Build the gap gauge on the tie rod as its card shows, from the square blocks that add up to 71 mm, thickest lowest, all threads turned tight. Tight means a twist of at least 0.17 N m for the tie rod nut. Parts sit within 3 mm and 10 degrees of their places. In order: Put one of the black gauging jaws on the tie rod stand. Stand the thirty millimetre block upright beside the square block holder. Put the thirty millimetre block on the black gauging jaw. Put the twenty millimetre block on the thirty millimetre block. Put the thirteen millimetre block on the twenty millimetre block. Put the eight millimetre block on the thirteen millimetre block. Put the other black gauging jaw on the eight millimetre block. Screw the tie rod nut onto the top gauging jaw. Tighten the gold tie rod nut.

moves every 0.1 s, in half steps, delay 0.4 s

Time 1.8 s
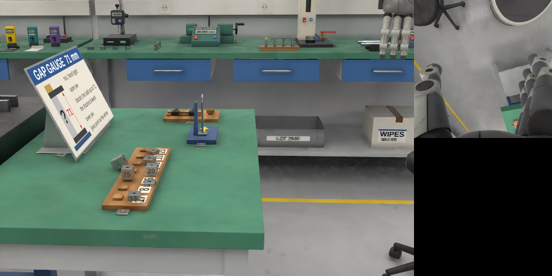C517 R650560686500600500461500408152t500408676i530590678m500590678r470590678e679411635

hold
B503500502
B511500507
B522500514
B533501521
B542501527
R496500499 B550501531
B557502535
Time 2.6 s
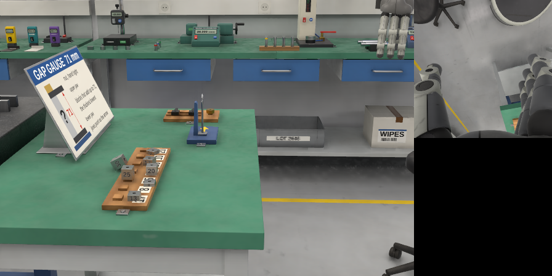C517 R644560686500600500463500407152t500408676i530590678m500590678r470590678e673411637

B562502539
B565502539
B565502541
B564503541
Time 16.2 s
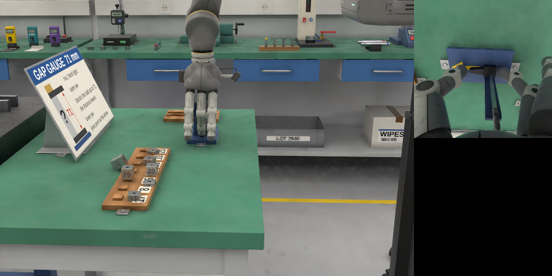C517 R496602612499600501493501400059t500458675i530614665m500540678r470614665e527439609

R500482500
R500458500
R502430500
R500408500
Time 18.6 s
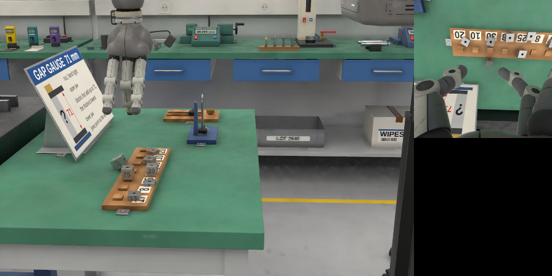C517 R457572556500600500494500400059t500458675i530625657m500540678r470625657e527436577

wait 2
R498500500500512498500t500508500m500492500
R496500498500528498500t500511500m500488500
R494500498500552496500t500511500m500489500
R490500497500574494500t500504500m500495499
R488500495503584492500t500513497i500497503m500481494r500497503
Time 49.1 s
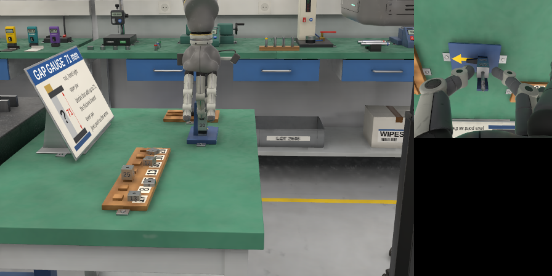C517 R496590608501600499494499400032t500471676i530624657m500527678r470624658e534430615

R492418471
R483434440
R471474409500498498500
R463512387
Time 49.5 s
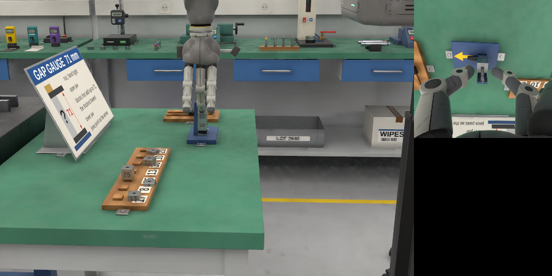C517 R496580608500600499494499400032t500471676i530624657m500527678r470624657e541421615

R462528380
R464528381
R466526381500498502500
R466526381
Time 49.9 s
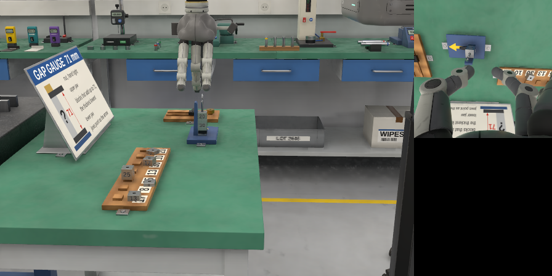C517 R492570593501600499495499400032t500471676i530624657m500527678r470624657e540418605

R464528381
R464528381
R464528381500498502500
R466526383
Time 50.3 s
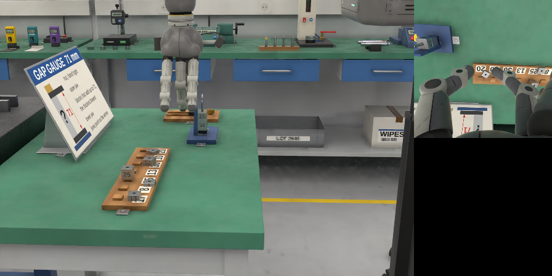C517 R483576566501600499496499400032t500471676i530624657m500527678r470624657e532427588

R466526383
R464526383
R465526387500498502500
R468524397
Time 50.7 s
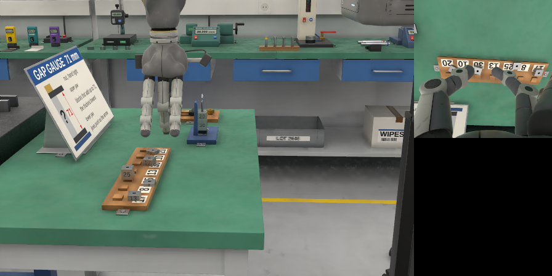C517 R474583536501600500496500400032t500471676i530624657m500527678r470624657e526438572

R475520414
R481516434
R488510457
R492504475
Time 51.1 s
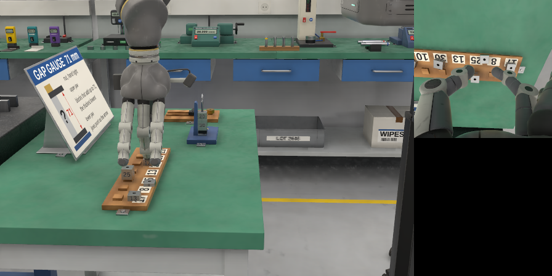C517 R468589514501600500497500400032t500471676i530624657m500527678r470624657e524454556

R495502490
hold
hold
hold
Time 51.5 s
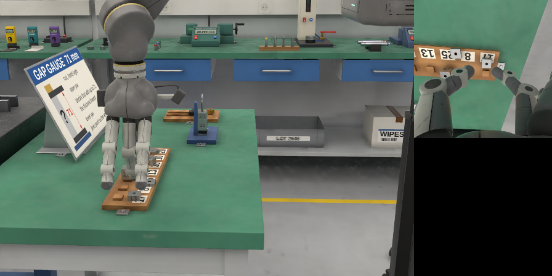C517 R464592501501600500497500400032t500471676i530624657m500527678r470624657e524462550

hold
hold
hold
hold
R498512500
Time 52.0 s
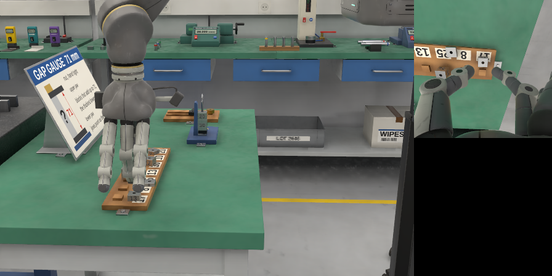C517 R464592500500600500497500400032t500471676i530624657m500527678r470624657e524462550

R498526500502498500500
R500540500
R500546500
R500536502
R498520502
R500510500
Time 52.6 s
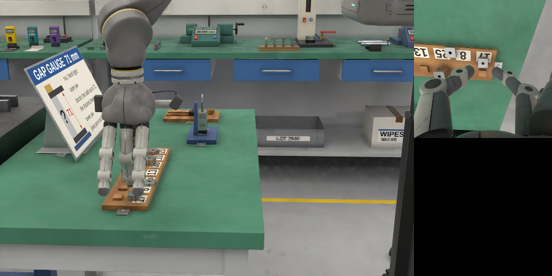C517 R463596500500600501498501400032t500471676i530624657m500527678r470624657e524467548

hold
hold
hold
Rt500505500m500494500
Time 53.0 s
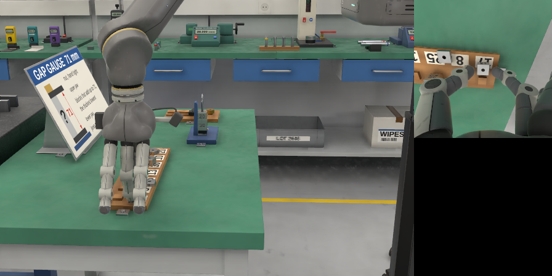C517 R463603500500600501498501400032t500471676i530624657m500527678r470624657e523472548

hold
Rt500505500m500494500
Rt500505500m500494500
Rt500505500m500499500
Rt500505498i500499501m500492497r500499501
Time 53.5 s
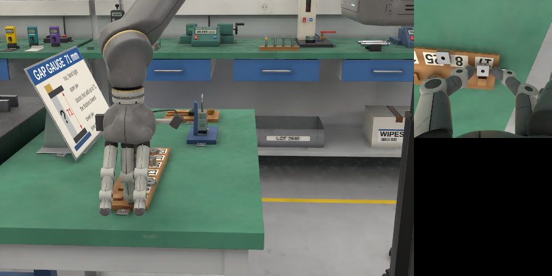C517 R463603500500600501498501400027t500473676i530624657m500524678r470624657e523472548

Rt500509496i500493506m500484493r500493506
Rt500513494m500476490
R500492500i500492506m500478491r500492506
R500480500t500514495i500492506m500478491r500492506
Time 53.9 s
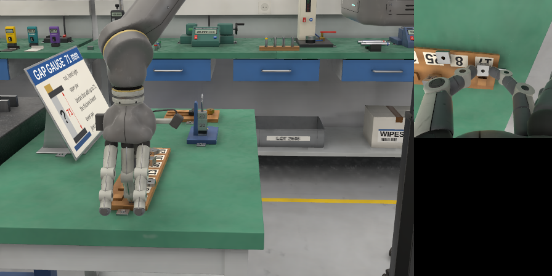C517 R463603500500600501498501400020t500477676i530624657m500521679r470624657e523472548

R505466512i500492506r500492506
R511452535i500492505r500492505
R517446562i500492505r500492505
R527452589i500492505r500492505
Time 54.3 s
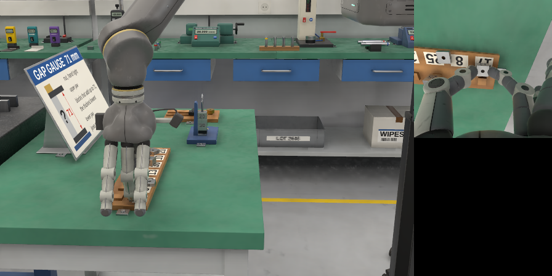C517 R463600500500600501498501400018t500478675i530613666m500519678r470614666e523470548

R531460605500502500500i500492505r500492505
R533462609
R533460609
R533460609
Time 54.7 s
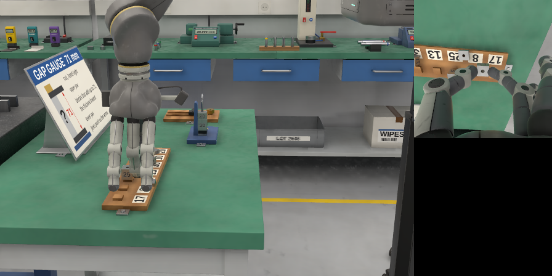C517 R467591513499600500498500400018t500478675i530605672m500519678r470605671e524453557

R533460609500502498500
R533462609
R531462607
R531462607
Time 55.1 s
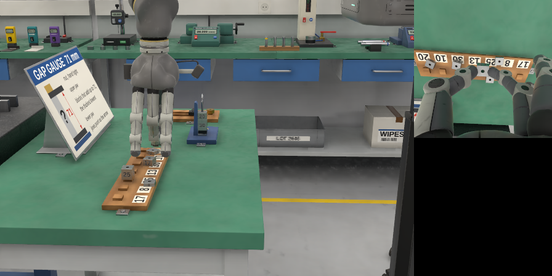C517 R474582537499600500497500400018t500478675i530599675m500519678r470599675e527436572

R533466609502502498500
R533472611
R533478613
R533486613500502498500
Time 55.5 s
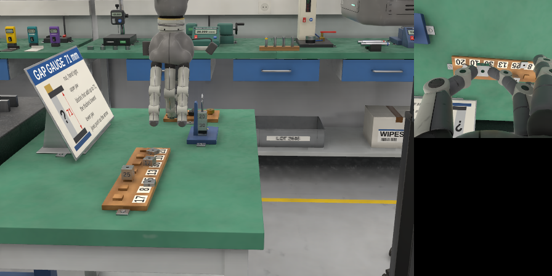C517 R482573561499600500497500400018t500478675i530599675m500519678r470599675e534424587

R533492609
R532496601
R527502587
R518510568
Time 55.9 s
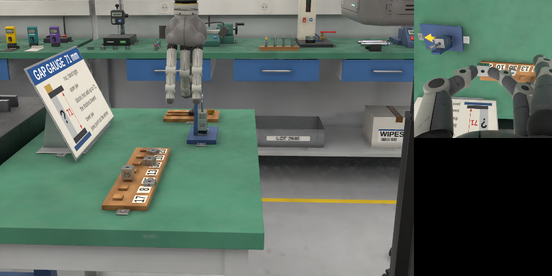C517 R489568586499600500495500400018t500478675i530599675m500519678r470599675e541417602

R512514543
R506516521
R503514506
hold
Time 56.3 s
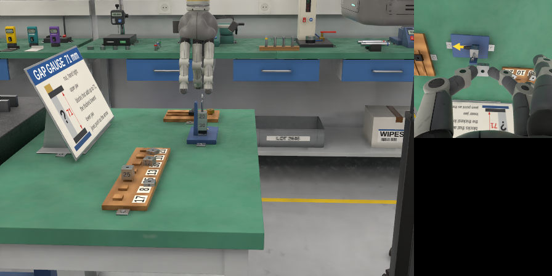C517 R495569606500600500495500400018t500478675i530599675m500519678r470599675e546415613

hold
R500500502
hold
hold
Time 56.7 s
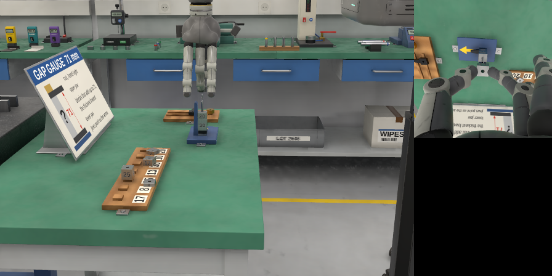C517 R496572608500600500495500400018t500478675i530599675m500519678r470599675e545417614

hold
R500502498502500498500
R500506498
R498512498
R500518500
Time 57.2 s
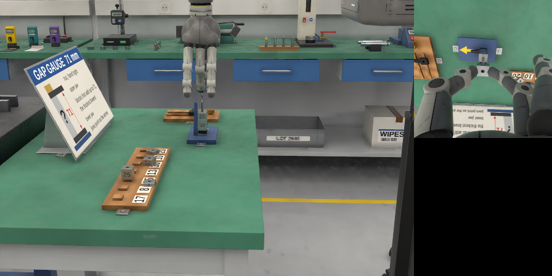C517 R496572608500600500495500400018t500478675i530599675m500519678r470599675e544417614

R500528500
R500536500
R500542500
R500542500
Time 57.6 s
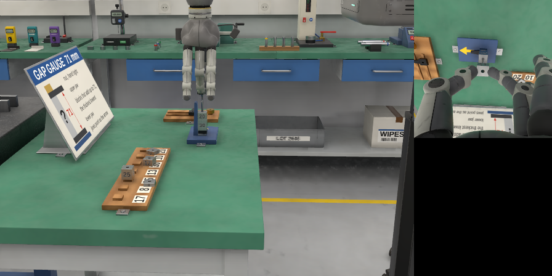C517 R496575608501600501495501400018t500478675i530599675m500519678r470599675e542419613

R500530498
R500518500
hold
hold
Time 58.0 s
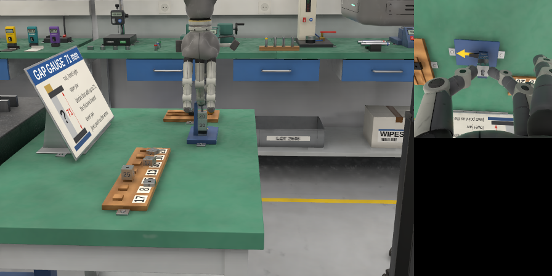C517 R496584608501600501495501400018t500478675i530599675m500519678r470599675e537425613

R500500500
hold
hold
hold
